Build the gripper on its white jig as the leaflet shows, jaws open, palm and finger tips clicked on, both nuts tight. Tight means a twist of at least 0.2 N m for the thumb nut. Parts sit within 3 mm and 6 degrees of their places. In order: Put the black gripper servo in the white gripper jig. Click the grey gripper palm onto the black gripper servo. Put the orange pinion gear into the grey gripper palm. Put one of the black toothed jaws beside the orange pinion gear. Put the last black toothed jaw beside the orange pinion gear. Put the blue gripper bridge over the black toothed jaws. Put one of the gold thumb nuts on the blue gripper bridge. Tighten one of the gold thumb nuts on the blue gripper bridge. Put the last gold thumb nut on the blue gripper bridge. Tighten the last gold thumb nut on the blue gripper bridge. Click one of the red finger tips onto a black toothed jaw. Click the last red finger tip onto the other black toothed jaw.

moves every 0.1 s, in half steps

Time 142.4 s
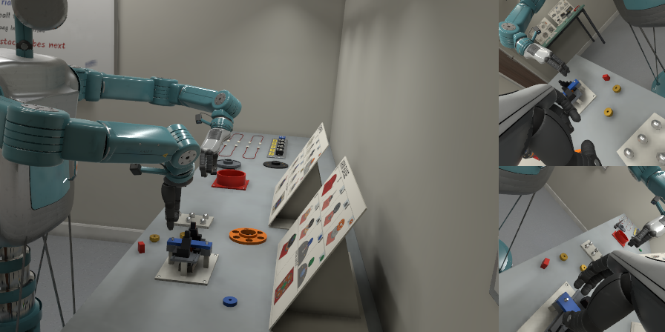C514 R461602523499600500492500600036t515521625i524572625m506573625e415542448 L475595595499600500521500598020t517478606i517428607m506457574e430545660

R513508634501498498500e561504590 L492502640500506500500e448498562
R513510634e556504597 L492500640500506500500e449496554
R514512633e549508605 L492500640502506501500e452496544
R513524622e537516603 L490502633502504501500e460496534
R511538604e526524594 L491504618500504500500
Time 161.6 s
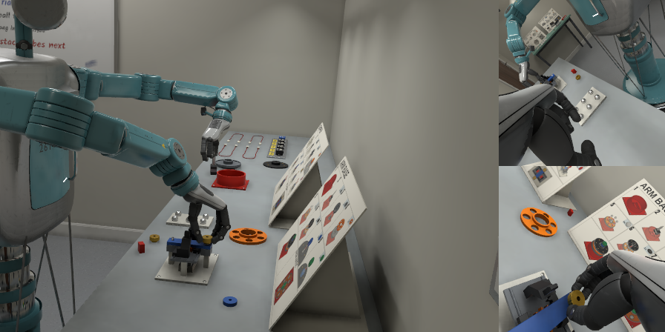C514 R481612522499600500597501524016t515531624i524563625m505563625e422538457 L472597644500600500527500596020t517478606i517428607m506457574e413544677

R501498503501600498500t504530487i497484494m500484493e531516560
R501498503499600497500t505529488
R501498503498600499500t505527489i497485495m500486494
R499498502498602499500t504524491i497487496m500488495e526518586
R499498502498602499500t503521493i497489497m500489496
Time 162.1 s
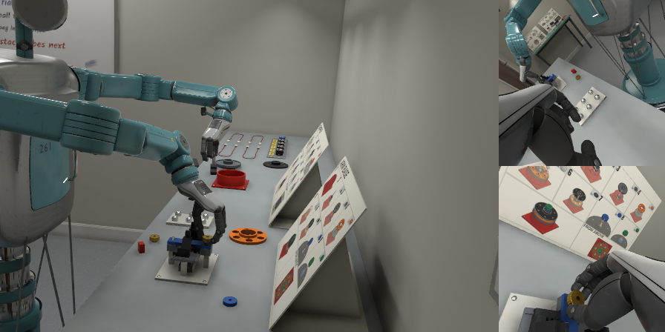C514 R481612523500600500578500438016t515531624i525563625m506562625e430543475 L472597644500600500527500596020t517478606i517428607m506457574e413544677

R501498503498600499500t503519494i497490497m500491497
R501500503500600500500t503516495i498491497m500492497
R502498501500600500500t503514496i499492498m500493497e504522589
R500498500498596499500t503513496i499493497
R499500502498586499500i499493498
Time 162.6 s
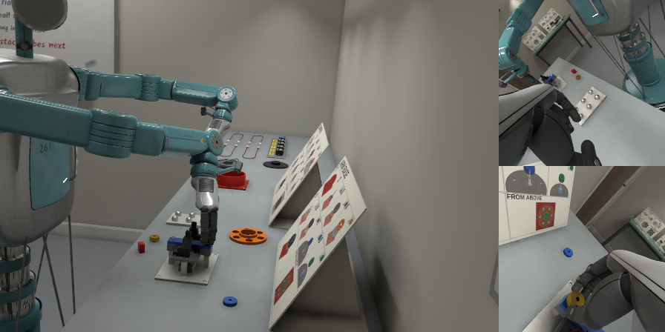C514 R481612523500600500499500400018t515530624i524563625m506563625e432550498 L472597644500600500527500596020t517478606i517428607m506457574e413544677

R499500502500574500500t502515495i499492497
R500498500500544500500t503520494i498490497m499491496
R500498500500516500500t503523492i498488496m499489495
Rt503524491i498487496m499488495
hold
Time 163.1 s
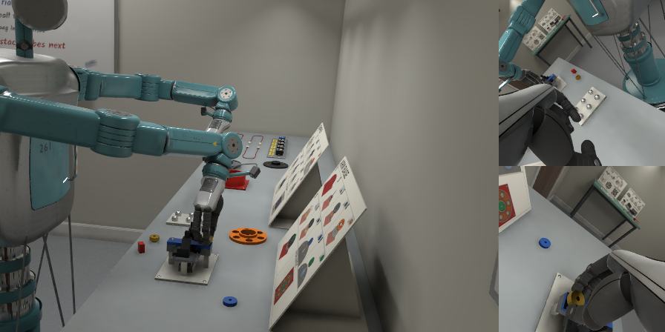C514 R481612523500600500464500407017t515531624i524563625m506562625e430552509 L472597644500600500527500596020t517478606i517428607m506457574e413544677

Rt503523492m500489495
Rt503522492
Rt503521493i497488496
R502498501t502519493i497489496m500490496
Rt502518494i498490497m500491496
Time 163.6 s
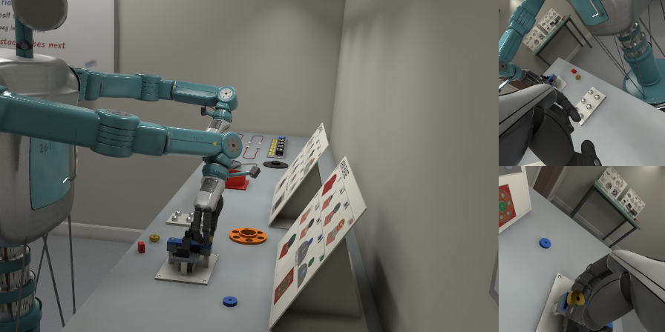C514 R481612523500600500464500407017t515531624i524563625m506562625e430552509 L472597644500600500527500596020t517478606i517428607m506457574e413544677

Rt502517495
hold
Rm500492497
R500498500500498500500t501509498i499495499m500496499
R500498500500494500500t500501500i500501500m500500501
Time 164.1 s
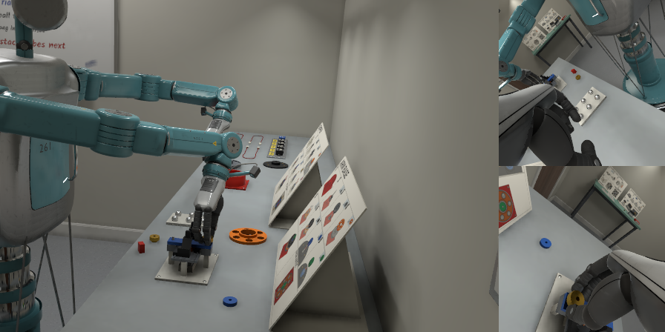C514 R481612523500600500465500406018t515530624i524563625m506563625e430552509 L472597644500600500527500596020t517478606i517428607m506457574e413544677

R500498500500476500500t500499500i500501500m500501500
R500498500500446500500t500499500i500502500m500502500e510486438
R501498498500424500500t500498500i500502500m500502499
R501498498500408500500t500497499i500502499m500502499
R500496500500394500500t500497499i500502500m500503499
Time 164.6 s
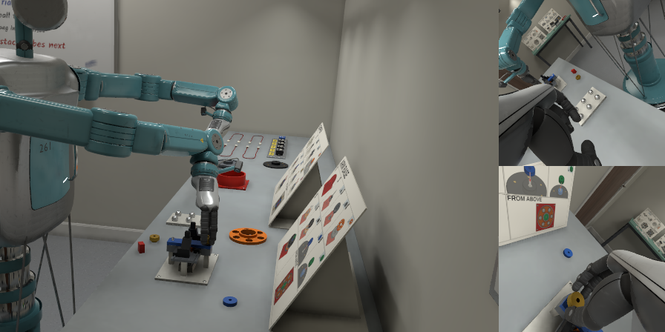C514 R481611523501600500517500401024t515527624i524567625m506566625e432548494 L472597644500600500527500596020t517478606i517428607m506457574e413544677

R498498499499386502500m500502500e493466402
R496500499501384503500t500499500m500502500
R497500501501384503500e478468403
R497500501502384501500
R498502499502384501500m501500500e464480411
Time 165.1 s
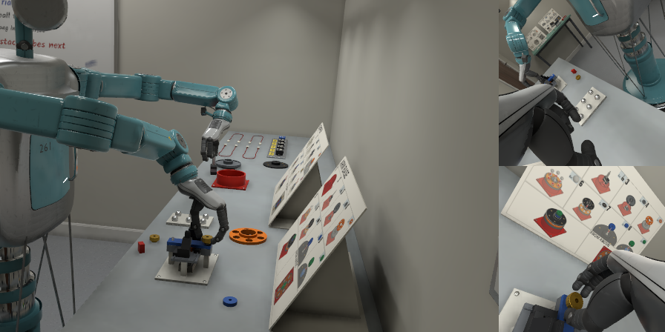C514 R481611523500600499594500467028t515525624i524568626m506568625e427540468 L472597644500600500527500596020t517478606i517428607m506457574e413544677

R501502498502384501500
R502502501502398501500
R500502500502416501500e484472473
R503502499501428503500
R504498499502444501500
